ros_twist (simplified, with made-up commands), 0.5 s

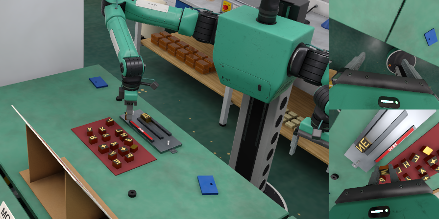R 489 -291 72, 0 0 -100, 72 69 0, 27. L 467 424 233, 0 0 -100, 0 -100 0, 110. Base. Camera 1672 721 1055, -70 -50 -52, -62 78 9

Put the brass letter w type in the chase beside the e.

right_twist: {linear: {x: -0.130, y: 0.094, z: -0.003}, angular: {x: 0.02, y: 0.02, z: -1.68}}
right_gripper: {position: 0.000}
left_twist: {linear: {x: 0.000, y: 0.000, z: 0.000}, angular: {x: 0.00, y: 0.00, z: 0.00}}
left_gripper: {position: 0.110}
cmd_vel: {linear: {x: 0.000, y: 0.000}, angular: {z: 0.000}}
